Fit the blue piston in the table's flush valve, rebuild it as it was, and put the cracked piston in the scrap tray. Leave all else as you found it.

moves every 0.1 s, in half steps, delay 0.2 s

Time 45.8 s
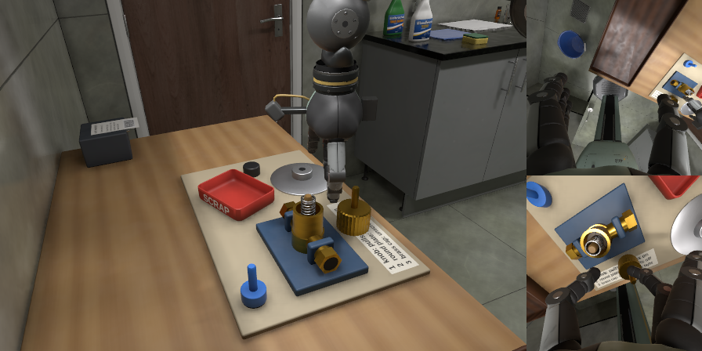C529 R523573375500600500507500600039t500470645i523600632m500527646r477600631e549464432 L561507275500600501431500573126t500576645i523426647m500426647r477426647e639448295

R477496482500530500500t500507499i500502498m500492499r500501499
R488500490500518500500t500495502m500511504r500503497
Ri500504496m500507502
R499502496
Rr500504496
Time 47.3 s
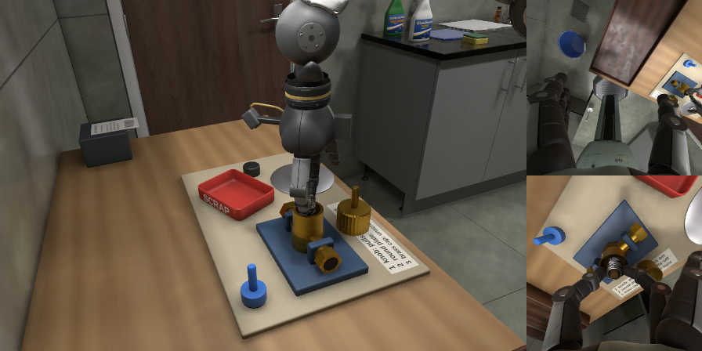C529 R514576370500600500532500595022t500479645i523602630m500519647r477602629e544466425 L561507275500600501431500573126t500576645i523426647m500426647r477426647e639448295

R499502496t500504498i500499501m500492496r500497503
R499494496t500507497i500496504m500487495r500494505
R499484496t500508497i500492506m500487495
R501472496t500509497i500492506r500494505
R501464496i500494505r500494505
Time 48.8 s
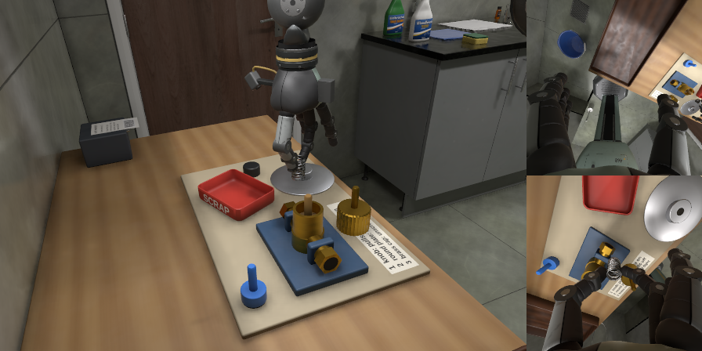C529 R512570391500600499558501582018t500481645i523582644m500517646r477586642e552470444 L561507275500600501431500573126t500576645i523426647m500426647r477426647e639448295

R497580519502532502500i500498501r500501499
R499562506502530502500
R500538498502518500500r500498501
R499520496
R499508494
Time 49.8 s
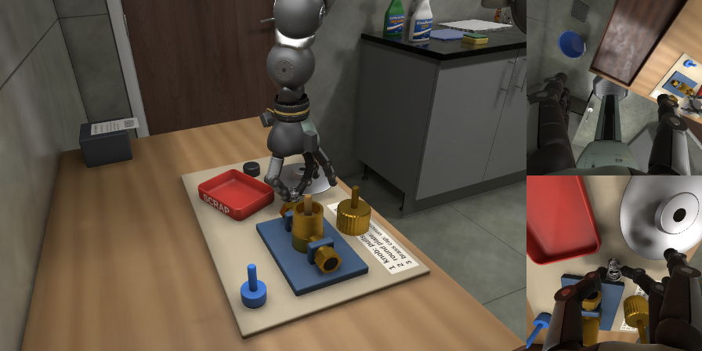C529 R511593402500600500581500559017t500482644i523577646m500517646r477582644e549485452 L562507275500600501431500573126t500576645i523426647m500426647r477426647e639448295

R499502494t500502499m500497499
Rt500499500m500500501r500501500
Rm500501500r500501500
Rt500499500
R499500494t500499500m500500499
R501492494t500497500m500502500
R499484496t500492500i500508496m500507500r500507496
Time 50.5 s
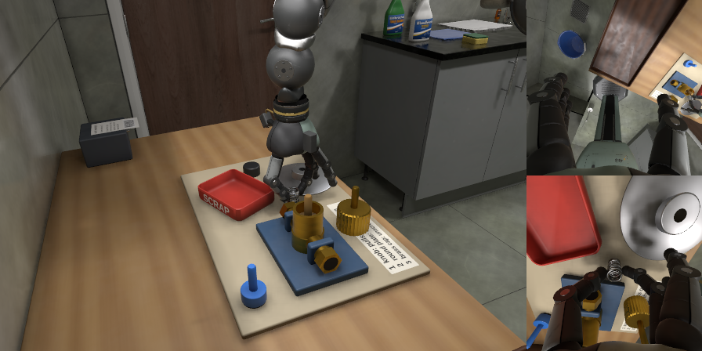C529 R510593402500600500581500559021t500480645i523577646m500519646r477582644e549485452 L561507275500600501431500573126t500576645i523426647m500426647r477426647e639448295

R499476496t500493500i500514492m500506500r500511493
R499468492500498500500t500500501i500519488m500499500r500512493
R501456482500486500500t500503500i500515490m500497500r500511492
R502446465500474500500i500511492r500510492e510464486
R505444444502468500500i500507494r500509493
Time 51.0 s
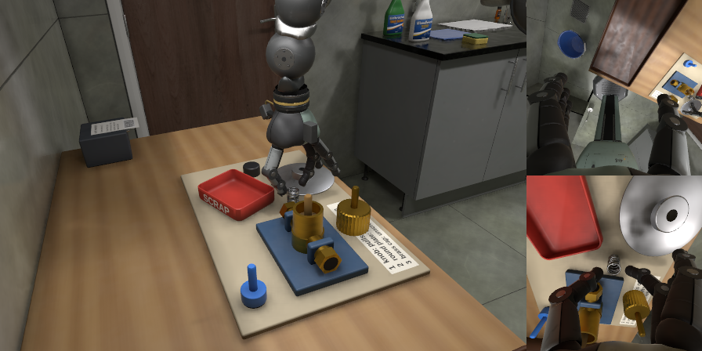C529 R511588402500600499581500559032t500474645i523589639m500524646r477591639e550482452 L561507275500600501431500573126t500576645i523426647m500426647r477426647e639448295

R508446426502468500500i500505496
R508452415500468500500
R508456414498468500500r500501499
R508464417498468500500
R508476428500468500500
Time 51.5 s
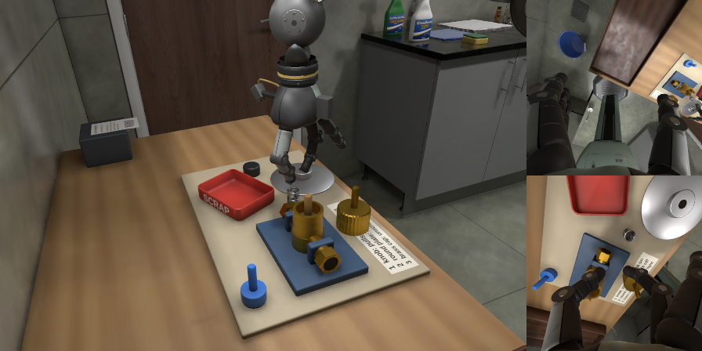C529 R512574389500600500564500577025t500478645i523602630m500521646r477602630e549471441 L562507275500600501431500573126t500576645i523426647m500426647r477426647e639448295

R505494444500468498500
R502510465500472498500
R501512482498482500500
hold
R500502498
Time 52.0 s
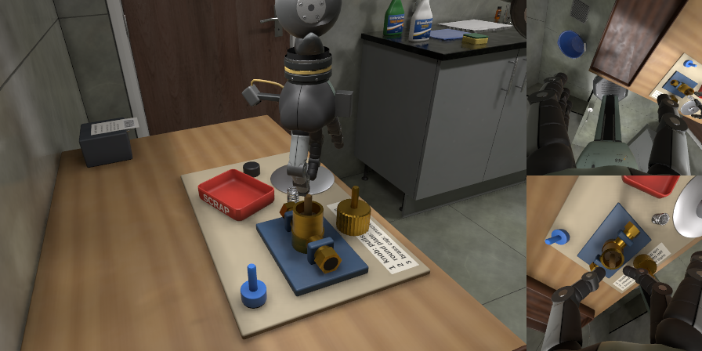C529 R515569370500600501535499594025t500478645i523602629m500520646r477602629e546464427 L562507275500600501431500573126t500576645i523426647m500426647r477426647e639448295

R500502498500500500500
hold
R499504496
R499512496
R499522496t500502500m500499500
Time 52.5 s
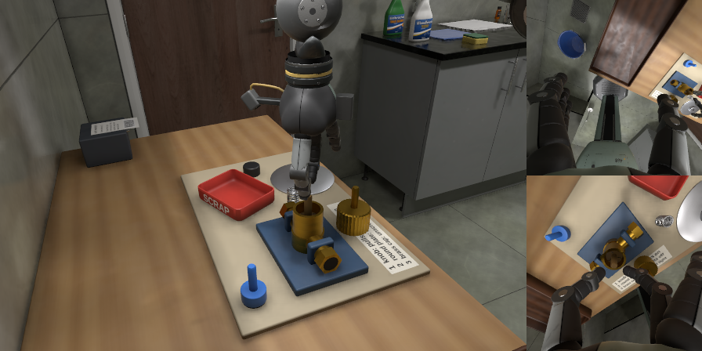C529 R515569370500600500532500595025t500478645i523602629m500520646r477602629e546464427 L562507275500600501431500573126t500576645i523426647m500426647r477426647e639448295

R500528498t500505500m500496500
R500528498
R501522496t500505500m500496500
R501514496t500505500m500496500
Rt500505500m500496500
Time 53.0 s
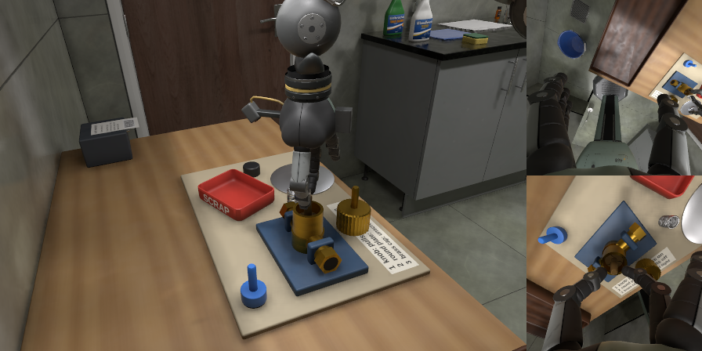C529 R514574370500600500532500595019t500481645i523602629m500518646r477602629e544467427 L561507275500600501431500573126t500576645i523426647m500426647r477426647e639448295

Rt500505500m500496500
Rt500505500m500496500
R499500496t500501500m500499500
R499492496t500504498i500499501m500493497r500498501
R499484496t500508496i500494505m500485494r500494505
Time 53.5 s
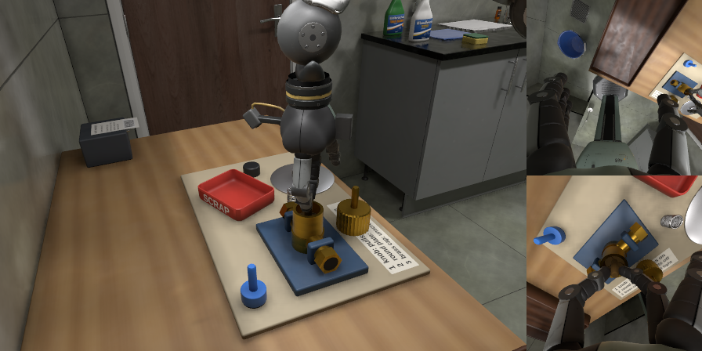C529 R515576370500600500532500595010t500486645i523602629m500514647r477602629e543467426 L561507275500600501431500573126t500576645i523426647m500426647r477426647e639448295

R499474496t500512494m500481491r500494505
R499468496i500494505r500494505
R499460496t500512495i500494505m500482492r500494505
R498458498i500494505r500493505
R484464513i500493505r500493504
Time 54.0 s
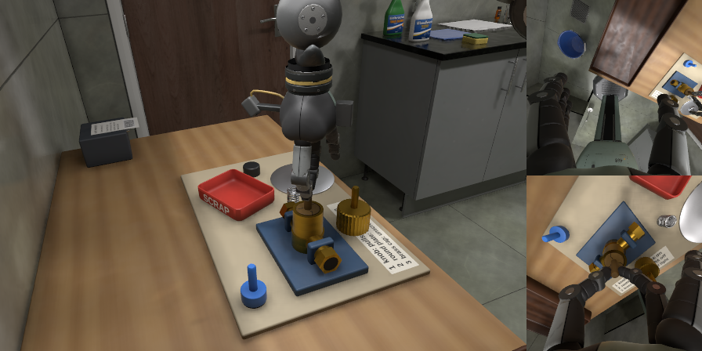C529 R515570370500600500532500595006t500488644i523597634m500512646r477597634e546465427 L561507275500600501431500573126t500576645i523426647m500426647r477426647e639448295

R469474534r500493504
R452492555r500493504
R441512569i500497502r500493504
R436524578i500497502r500493504
R436528576r500494503
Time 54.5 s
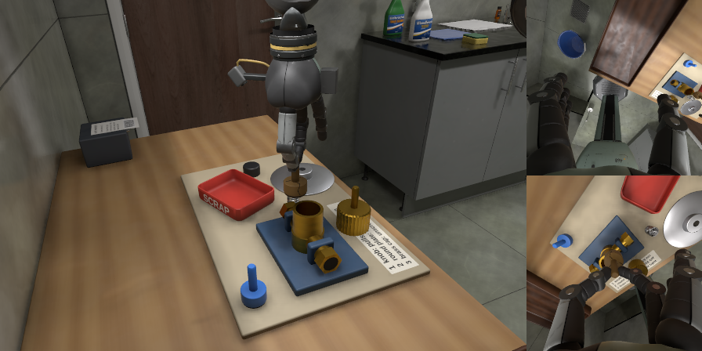C529 R509562377500600499533501595006t500488644i523589640m500512646r477587640e550463432 L562507275500600501431500573126t500576645i523426647m500426647r477426647e639448295

R437530573
R439534573
R444536566
R451538559
R466536540
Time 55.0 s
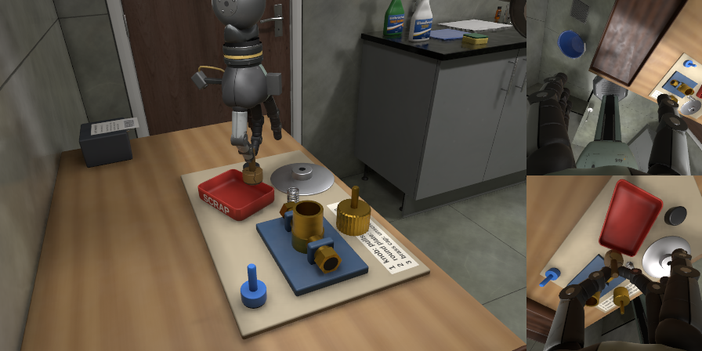C529 R491569399500600499532501595006t500488644i523586642m500512646r477579645e548469437 L561507275500600501431500573126t500576645i523426647m500426647r477426647e639448295

R481532521
R491518506
hold
R501500496
hold
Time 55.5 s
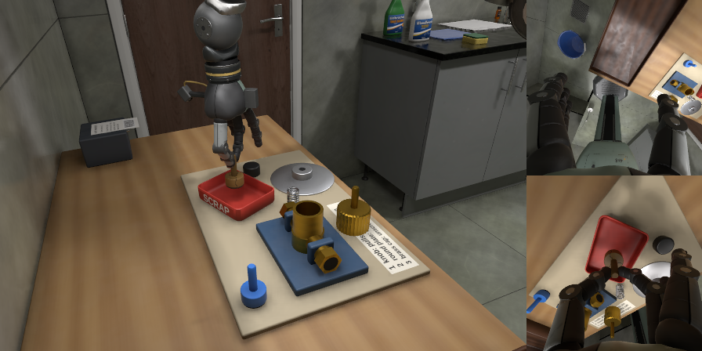C529 R483578409500600500532500595006t500488644i523586642m500512646r477579645e545474438 L561507275500600501431500573126t500576645i523426647m500426647r477426647e639448295

R501504496
R499514496
R499526496
R499532496
R499532496t500508497m500486494r500499500
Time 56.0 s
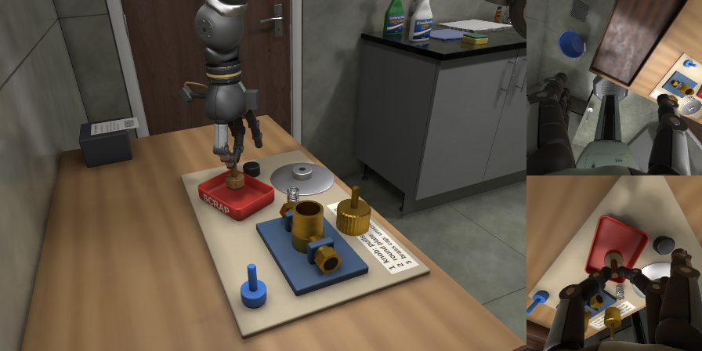C529 R483579409500600500532500595006t500488644i523586642m500512646r477579645e545474438 L561507275500600501431500573126t500576645i523426647m500426647r477426647e639448295

R501524496t500503499m500495498
R501516496t500499500m500501500r500501500
R501510496r500501500
R502510498t500499500m500501500
hold
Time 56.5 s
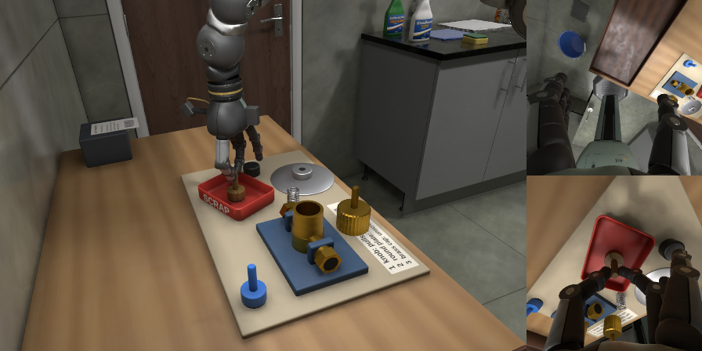C529 R483585409500600500532500595008t500487645i523586642m500513646r477578645e543478438 L561507275500600501431500573126t500576645i523426647m500426647r477426647e639448295

Rt500497500m500503500
Rt500492500i500505496m500507500r500508496
R499500496t500491500i500509494r500514492
R499492496t500494500i500513491m500504500r500518489
R499484496i500510492
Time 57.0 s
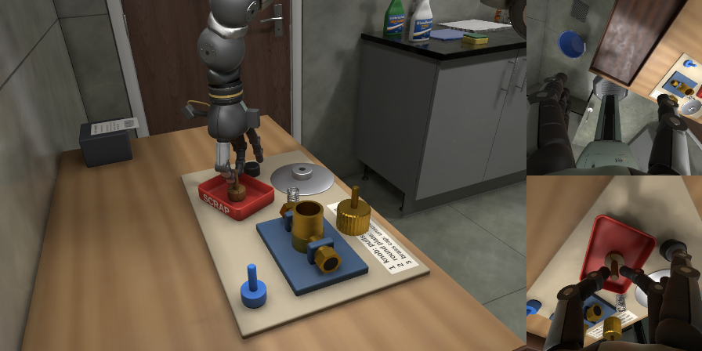C529 R483587409500600500532500595015t500484645i523587641m500516646r477580644e542478438 L561507275500600501431500573126t500576645i523426647m500426647r477426647e639448295

R499478496i500506495r500510492
R503472493500498500500r500506495
R514464475500488500500
R527458453502478500500i500504496r500504496
R538464427502472500500r500502498
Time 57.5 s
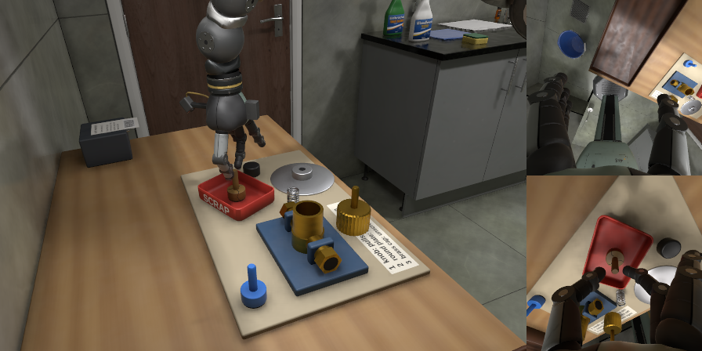C529 R483582409500600499532501595025t500478645i523597634m500520646r477599633e544476438 L561507275500600501431500573126t500576645i523426647m500426647r477426647e639448295

R550476409500472500500i500504496r500502498
R552488402500472498500i500502498r500503497
R552492400500472498500
R550498400500472500500
R544502399498472500500
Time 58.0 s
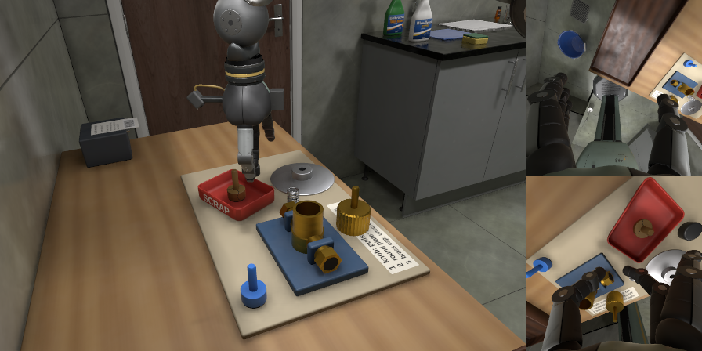C529 R494573389500600500508500600025t500478645i523597634m500520646r477600631e546467431 L562507275500600501431500573126t500576645i523426647m500426647r477426647e639448295

R531508393498472498500
R516516392500472498500e475506435
R496528401500472500500e464532443
R477536415498472500500e460550454
R476534441498474500500e470540468
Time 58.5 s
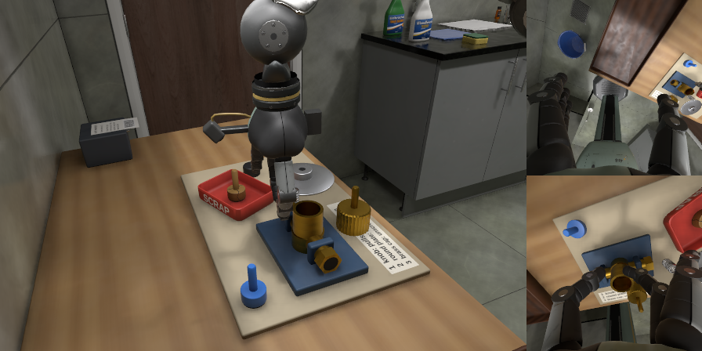C529 R504575362500600501481500598025t500478645i523596635m500520646r477600631e541464413 L562507275500600501431500573126t500576645i523426647m500426647r477426647e639448295

R483528462498476500500e484522478
R492516479498484500500e493512493
Re497506509
hold
hold
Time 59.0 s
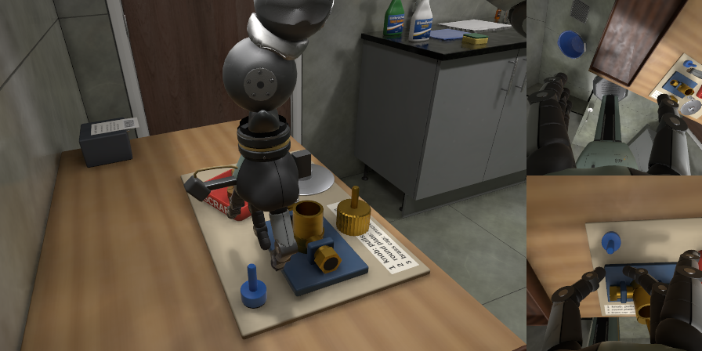C529 R500582347501600500460500592025t500478645i523596635m500520646r477600631e535472401 L561507275500600501431500573126t500576645i523426647m500426647r477426647e639448295

hold
hold
R500502498
hold
R500502498
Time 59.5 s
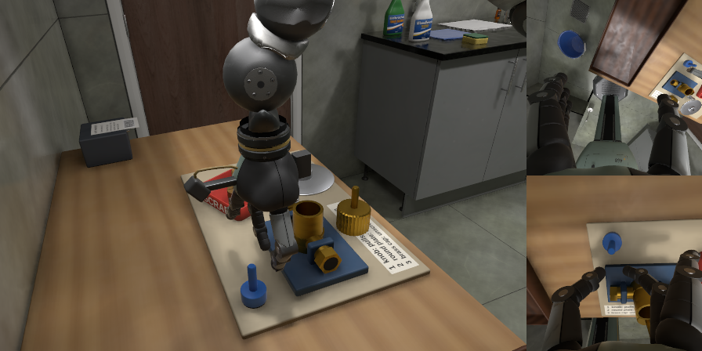C529 R500582347500600499460501591025t500478645i523596635m500520646r477600631e535472401 L561507275500600501431500573126t500576645i523426647m500426647r477426647e639448295

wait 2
R486508490
R475516482t500501500i500507494m500499500r500502498
R470520481502500502500t500505500m500496500
R471518483
R482514489t500505500m500496500r500503497
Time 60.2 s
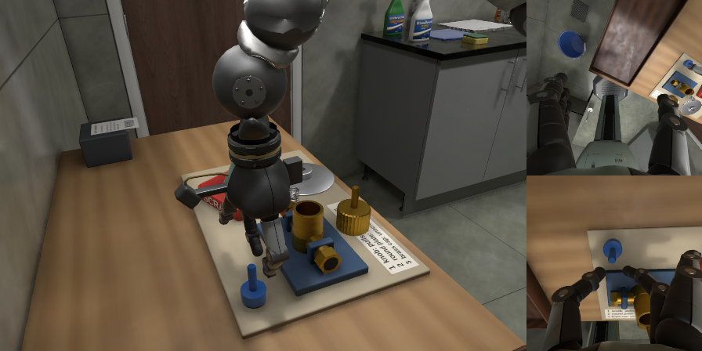C529 R497584345500600500460500591024t500478645i523598634m500520646r477600632e534473398 L561507275500600501431500573126t500576645i523426647m500426647r477426647e639448295

R493510495t500505500m500496500
Rt500505500m500496500
Rt500505500m500496500
Rt500505500m500496500
R499500496t500501500m500499500
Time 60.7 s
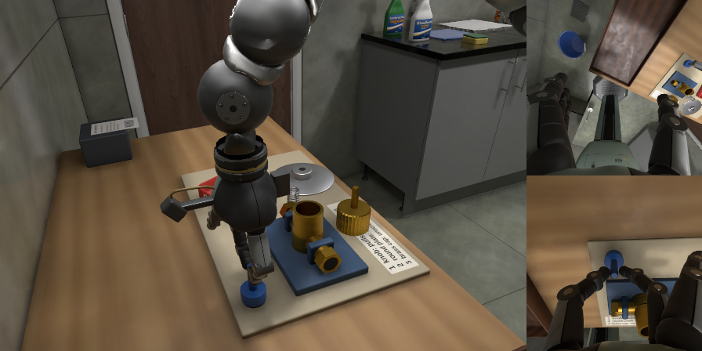C529 R493586344500600500460500591011t500485645i523601630m500514646r477599632e533475394 L561507275500600501431500573126t500576645i523426647m500426647r477426647e639448295

R499492496t500504498i500500499m500493497r500503498e495506521
R503484495t500508496i500497502m500485493r500499500e496506525
R519486483500510500500t500512494i500494505m500481491r500496503e495508521
R540490463500520500500i500494505r500494505e498506511
R564492445500524500500i500495503m500482492r500494505e499500496
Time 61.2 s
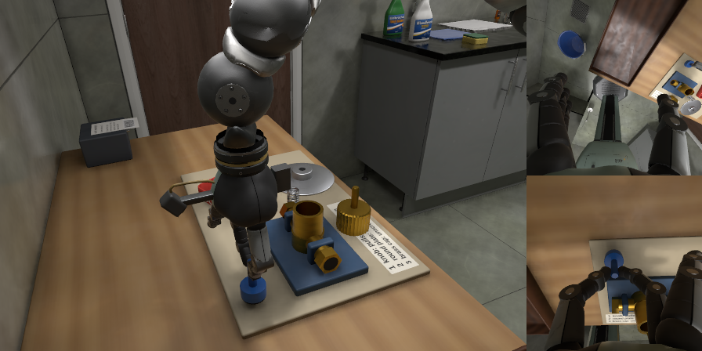C529 R494584343500600500460500592007t500487644i523597634m500512646r477599632e533475396 L561507275500600501431500573126t500576645i523426647m500426647r477426647e639448295

R578490434502524500500i500496503r500493505e502496486
R584486435502524500500r500494504
R579482454500524498500i500495503r500494504
R562468496500526498500i500498501r500494504
R539458540500526500500
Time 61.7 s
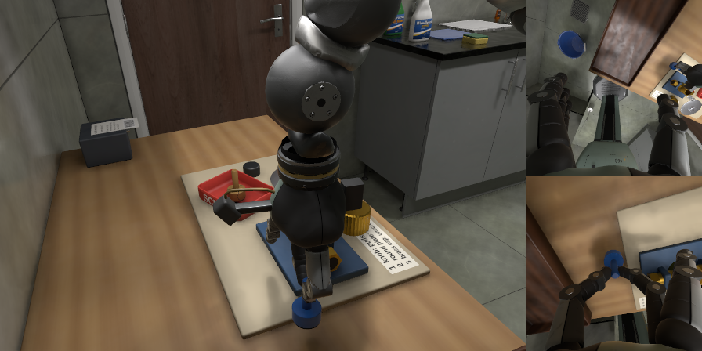C529 R513581329499600501482499598006t500488644i523591639m500512646r477590639e534474391 L562507274500600501431500573126t500576645i523426647m500426647r477426647e639448295

R515454575500524500500i500498501
R495456592500524498500i500496502r500499500
R486460596500524498500
R482464596502524500500i500496502
R481470592502524500500i500496502r500497501e529504603
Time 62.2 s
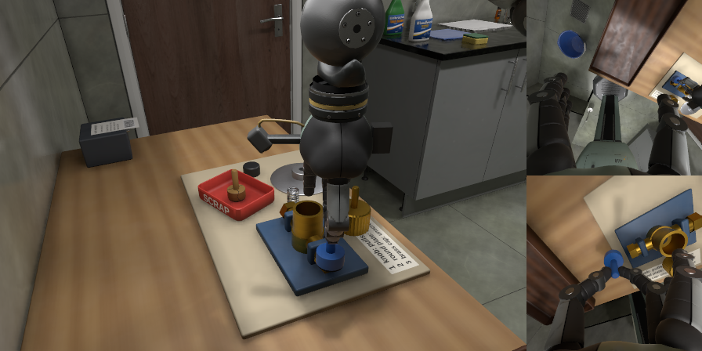C529 R519569346500600499506501600006t500488644i523585642m500512646r477584643e537469408 L561507275500600501431500573126t500576645i523426647m500426647r477426647e639448295

R484478584502524498500e537494585
R488494563502524500500i500496502r500495502e527502564
R492508540502522500500r500495502
R495510517502514500500
hold
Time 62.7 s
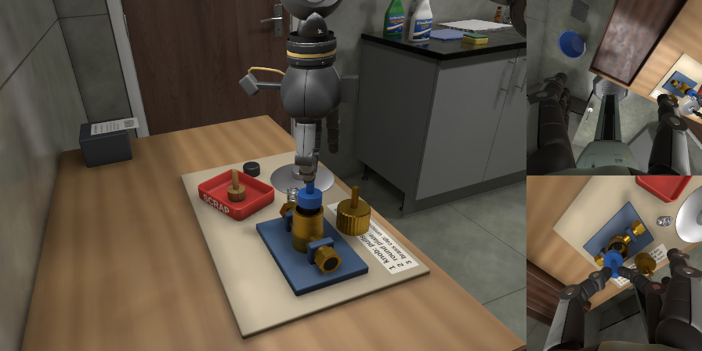C529 R515563368500600499528501596006t500488644i523580644m500512646r477580644e544469430 L562507275500600501431500573126t500576645i523426647m500426647r477426647e639448295

hold
hold
hold
hold
R499504496
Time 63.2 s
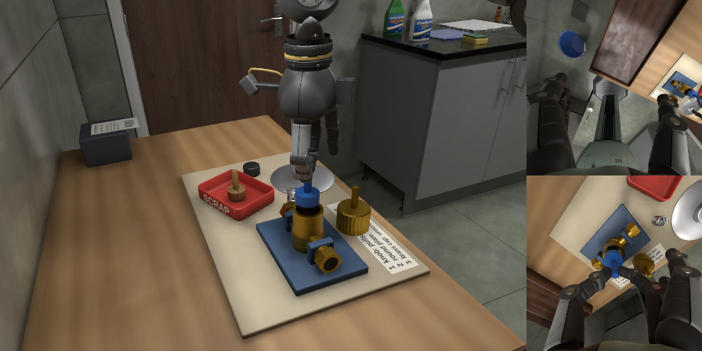C529 R515564370500600500532500595006t500488644i523579645m500512646r477578645e544470432 L561507275500600501431500573126t500576645i523426647m500426647r477426647e639448295

R502506498
R502508500
R502510498
R501512496
R499512496
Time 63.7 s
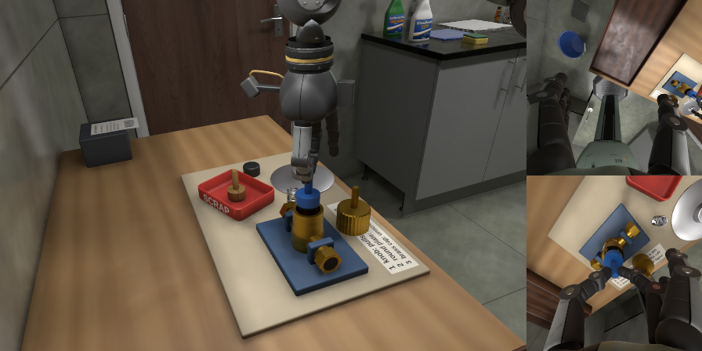C529 R515565370500600500532500595006t500488644i523579645m500512646r477578645e544470432 L561507275500600501431500573126t500576645i523426647m500426647r477426647e639448295

R499512496
R499512496
R499512496
R499512496
R499512496
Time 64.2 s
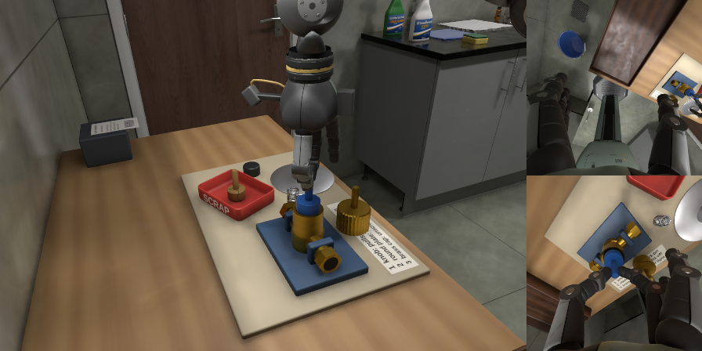C529 R515568370500600500532500595006t500488644i523579645m500512646r477578645e543471432 L561507275500600501431500573126t500576645i523426647m500426647r477426647e639448295

R499512496
R499512496
R500514498
R500514498
R499512496
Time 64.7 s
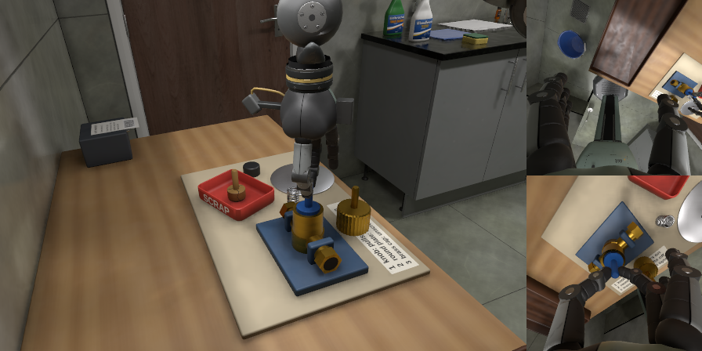C529 R515571370500600500532500595006t500488644i523579645m500512646r477578645e542472431 L561507275500600501431500573126t500576645i523426647m500426647r477426647e639448295

R499512496
R499512496
R499512496
R499512496
R500512498
